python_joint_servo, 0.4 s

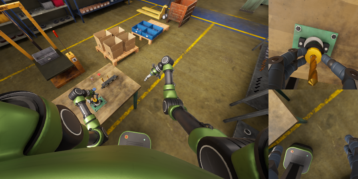R joints -5 34 71 42 -107 82, 663 -94 211, 12 5 -99, 38 -92 0, 126, tips 0 -75 146, 12 74 147, -12 74 147. L joints 44 -3 106 37 -89 112, 401 441 112, -1 1 -100, 89 -46 -1, 29, tips 0 25 146, 12 -21 146, -12 -21 146. Torso joints 769. Camera 100 10 919, 50 7 -86, 14 -99 0
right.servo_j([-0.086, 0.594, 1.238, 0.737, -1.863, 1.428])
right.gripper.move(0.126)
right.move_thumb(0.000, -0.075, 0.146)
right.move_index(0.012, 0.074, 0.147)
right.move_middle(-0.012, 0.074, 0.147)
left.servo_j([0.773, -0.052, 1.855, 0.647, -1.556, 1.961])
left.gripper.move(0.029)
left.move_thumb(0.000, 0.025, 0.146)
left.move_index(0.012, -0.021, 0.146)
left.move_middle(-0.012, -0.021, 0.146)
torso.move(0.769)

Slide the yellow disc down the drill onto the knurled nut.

right.servo_j([-0.086, 0.594, 1.240, 0.737, -1.863, 1.429])
left.servo_j([0.776, -0.051, 1.875, 0.659, -1.572, 1.972])
left.gripper.move(0.036)
left.move_thumb(0.000, 0.029, 0.146)
left.move_index(0.012, -0.025, 0.147)
left.move_middle(-0.012, -0.025, 0.146)
